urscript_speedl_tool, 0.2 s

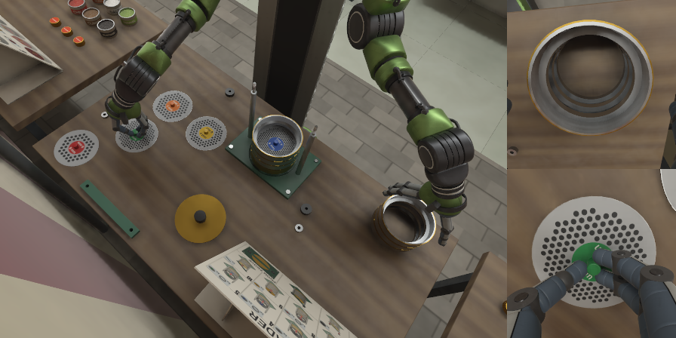R -320 831 551, -1 100 0, 97 1 24, 6, tips 0 -12 146, 12 10 147, -12 10 147. L 448 739 264, -1 100 0, 62 0 -78, 126, tips 0 85 140, 12 -84 141, -12 -84 141. Base. Camera 851, 5 89 46, 100 -6 0

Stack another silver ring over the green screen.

speedl(in_tool([0.000, 0.001, -0.009, 0.00, 0.00, 0.00]), a=5) # right
rq_move(255) # right
set_thumb([0.000, -0.009, 0.000]) # right
set_index([0.000, 0.010, -0.001]) # right
set_middle([0.000, -0.007, 0.000]) # right
speedl(in_tool([0.000, 0.000, 0.000, 0.00, 0.00, 0.00]), a=5) # left
rq_move(0) # left
set_thumb([0.000, 0.000, 0.000]) # left
set_index([0.000, 0.000, 0.000]) # left
set_middle([0.000, 0.000, 0.000]) # left
set_base([0.000, 0.000, 0.00])
